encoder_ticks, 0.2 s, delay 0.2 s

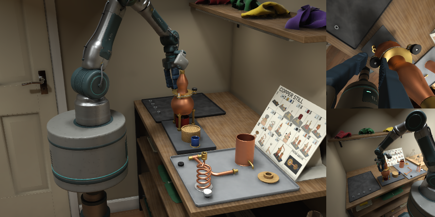R joints -32 25 110 -14 47 -163, 476 223 230, 7 -16 -98, 41 -90 18, 34. Torso joints 272. Base. Camera -52 -1567 825, 23 90 -36, 97 -25 -2
1689,2328,3301,1891,2586,190,34,272,0,0,2048

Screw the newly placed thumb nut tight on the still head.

1687,2329,3299,1892,2587,198,14,272,0,0,2048
